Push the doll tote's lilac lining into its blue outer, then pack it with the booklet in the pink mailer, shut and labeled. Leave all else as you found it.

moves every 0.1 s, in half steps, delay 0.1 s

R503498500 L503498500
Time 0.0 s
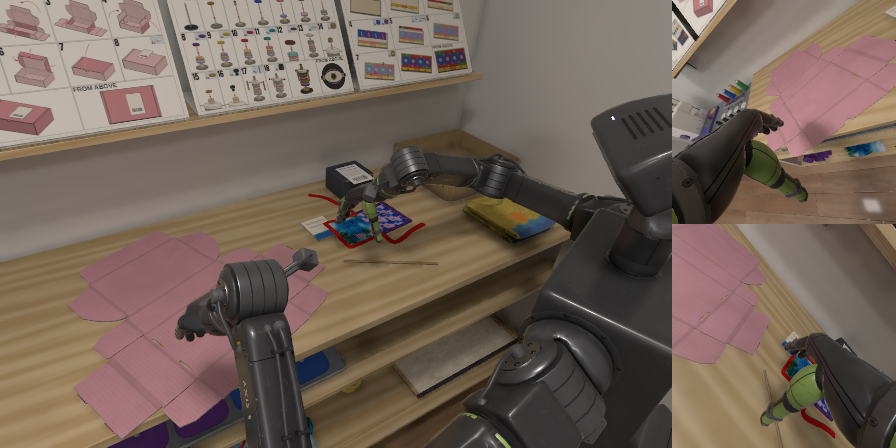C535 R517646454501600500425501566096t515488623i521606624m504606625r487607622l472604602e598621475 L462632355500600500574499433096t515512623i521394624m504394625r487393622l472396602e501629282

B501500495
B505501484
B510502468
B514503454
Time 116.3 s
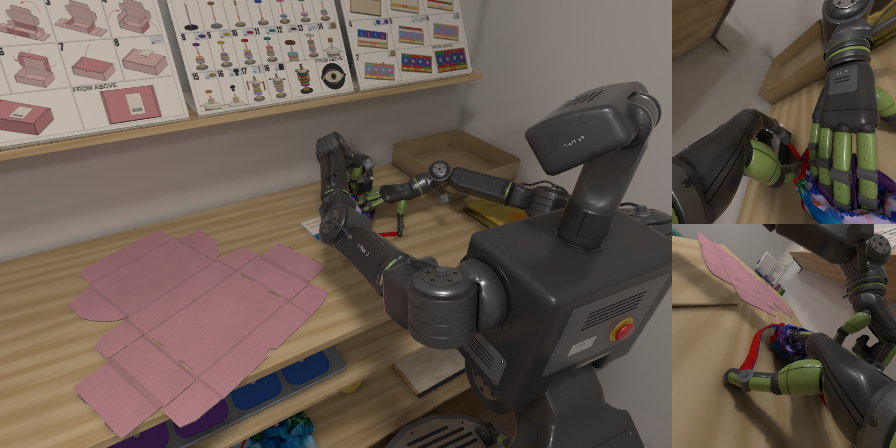C535 R536677508458591495412458478096t583508605i524627613m504640614r485629611l467615594e638641477 L522658529508598520441521422021t521483625i521432625m506462567r490462558l479462555e508629429

hold
hold
hold
R505512496
hold
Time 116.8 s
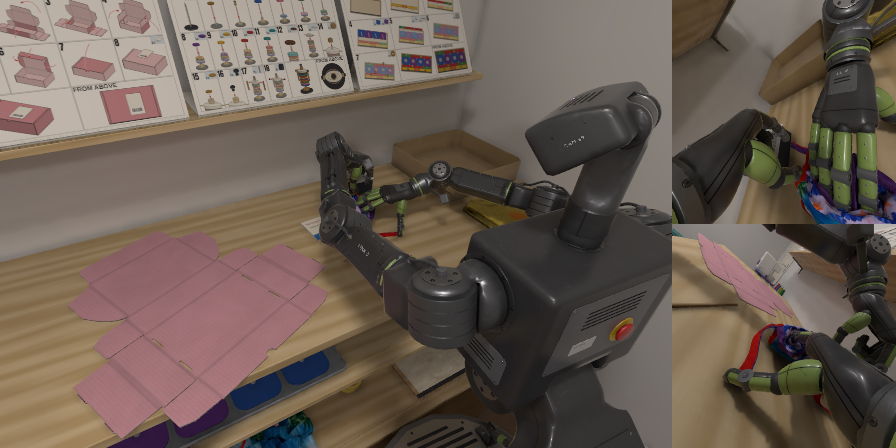C535 R536677508458591495412458478096t583508605i524627613m504640614r485629611l467615594e638641477 L522658529508598520441521422024t520485624i521429625m506462567r490462558l479462555e508629429

hold
hold
R503508495503498500500 L500490497
R503504495500498500500 L500480497
R503498495498500501500 L500464497
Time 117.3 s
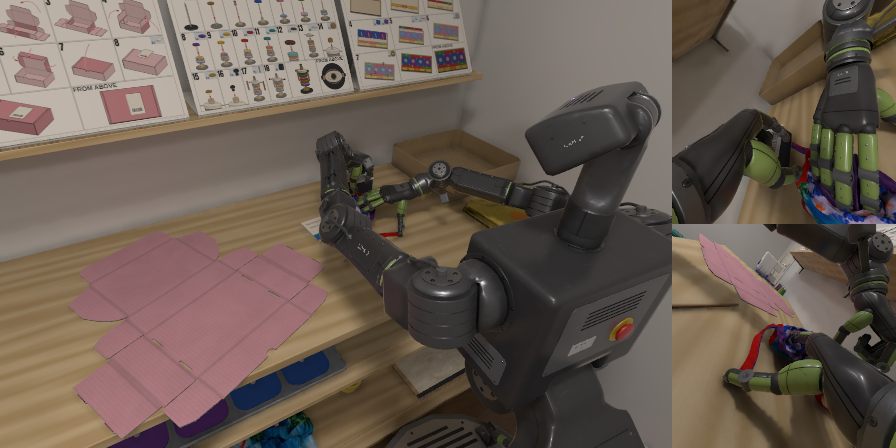C535 R536678508459591494412459477096t583507605i524627613m504640614r485629611l467615594e638641477 L522657529508598520441521422024t520485624i521429625m506462567r490462558l479462555e508629429

R503494495496500501500 L502454496
R503494497496500501500t506494495 L501452483497502500500
R500494497t511497490 L499456467496506501500
R499494496t509498491 L495466441494512502500e461508478
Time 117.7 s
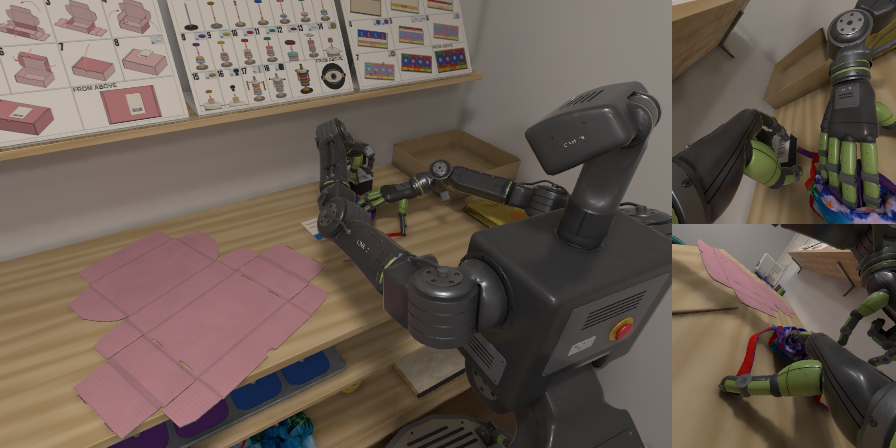C535 R536677507459591491412458479096t587499601i524627613m504640614r485629611l467615594e638640477 L522647526508598518439519423024t520485624i521429625m506462567r490462558l479462555e505625428

R500496497500500500500 L496478417491518502500e448520466
L496488402488520502500e447526461
L502496397487522503500
L514510399490520503500
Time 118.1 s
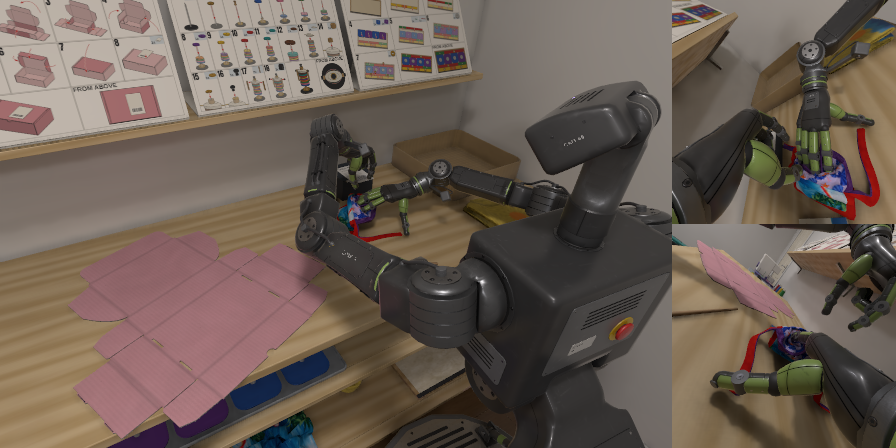C535 R536677507459591491412458479096t591497596i524627613m504640614r485629611l467615594e638640477 L521644506508599510428513432024t520485624i521429625m506462567r490462558l479462555e493631419

L527520404490516503500
L535530411493514504500
L538534421494512505500
L532530439494508502500
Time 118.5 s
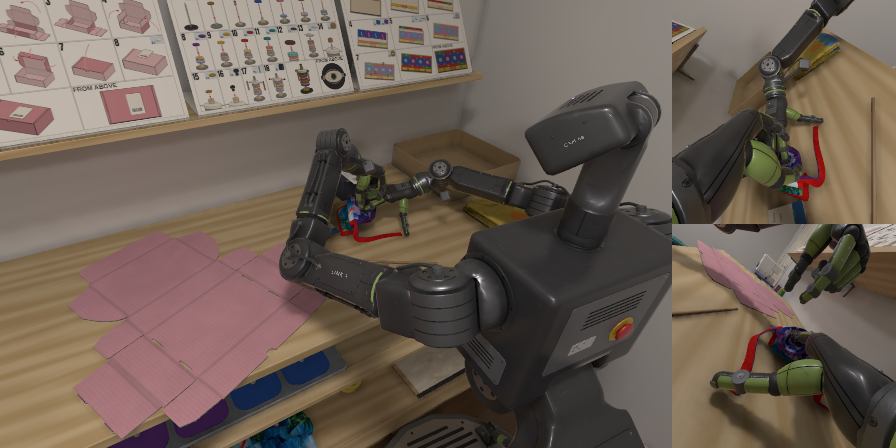C535 R536677507459591491412458479096t591497596i524627613m504640614r485629611l467615594e638640477 L527649488505600506422508438024t520485624i521429625m506462567r490462558l479462555e488639412

L522520461496506501500
L512510480
hold
hold
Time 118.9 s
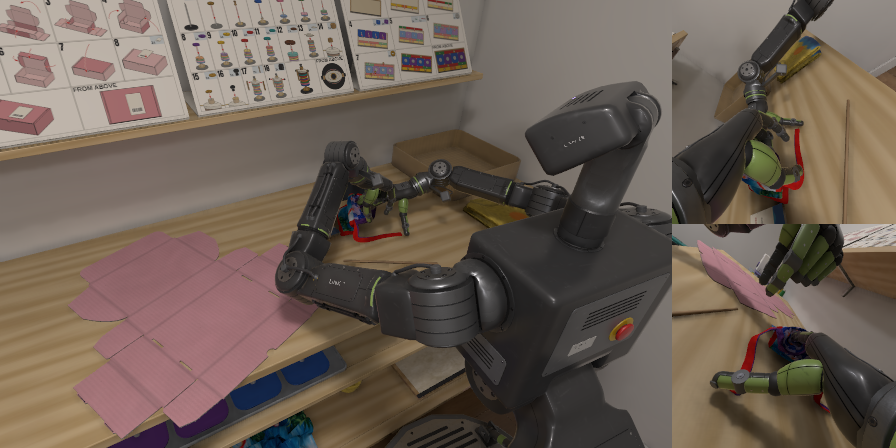C535 R536677507459591491412458479096t591497596i524627613m504640614r485629611l467615594e638640477 L531653481504600503419505441024t520485624i521429625m506462567r490462558l479462555e487644407

hold
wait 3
R503496497
hold
hold
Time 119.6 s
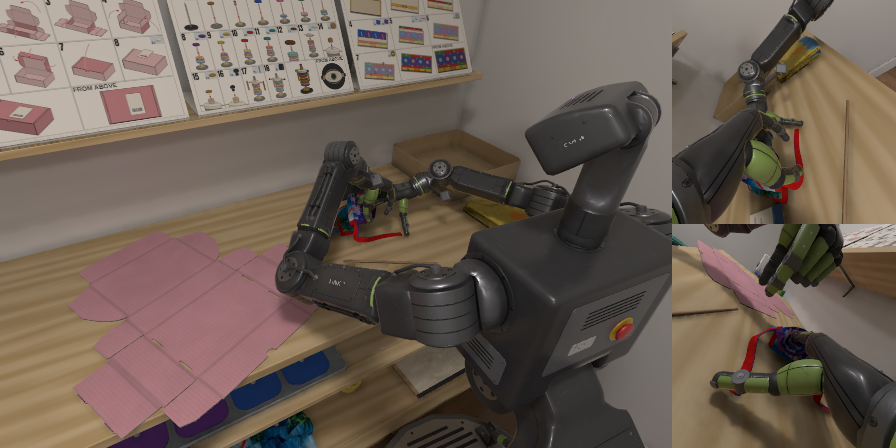C535 R536676507459591491412458479096t591497596i524627613m504640614r485629611l467615594e638640477 L531653481504600503419505441024t520485624i521429625m506462567r490462558l479462555e487644407

hold
Rt499500502
Rt503503498
Rt503505499
Rt502506499
Rt502505499
Rt502504498
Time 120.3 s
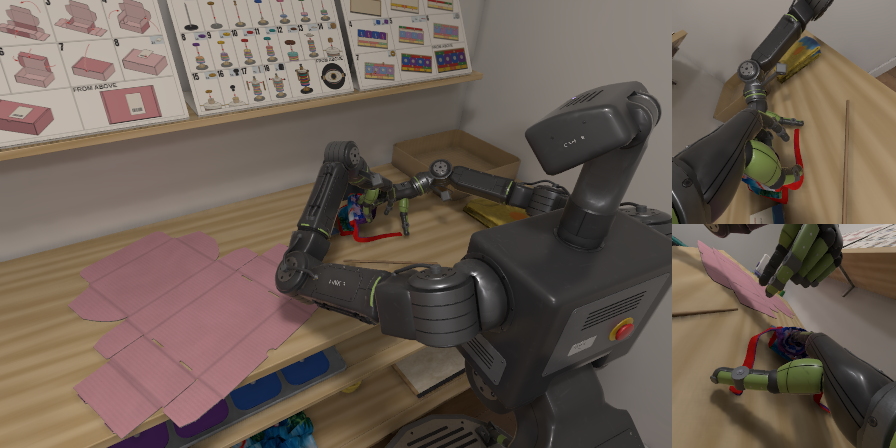C535 R537676507459591491412458479096t593502595i524627613m504640614r485629611l467615594e638640477 L531653481504600503419505441024t520485624i521429625m506462567r490462558l479462555e487644408

Rt503502498
Rt503501498
Rt503501497
Rt502502497
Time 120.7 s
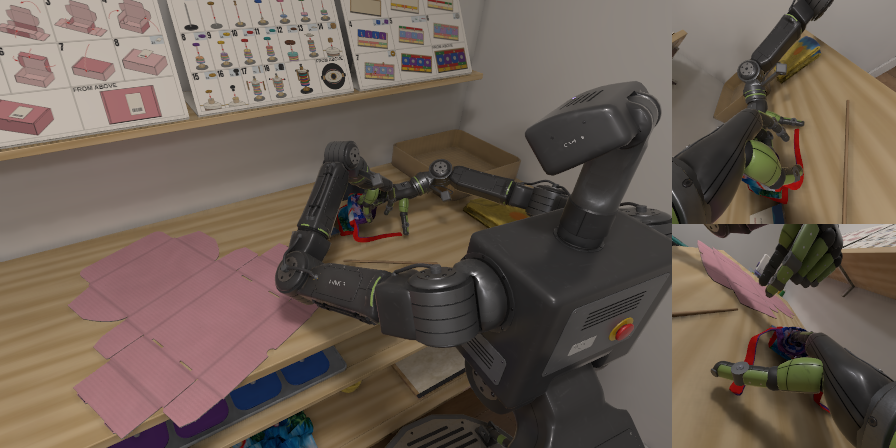C535 R537676507459591491412458479096t598506592i524627613m504640614r485629611l467616593e638640477 L531653481504600503419505441024t520485624i521429625m506462567r490462558l479462555e487644408

Rt502505497
Rt503506496
Rt504506494 Lt495490500i500492500m500501507
Rt507506490 Lt494478500i500485500m500498510
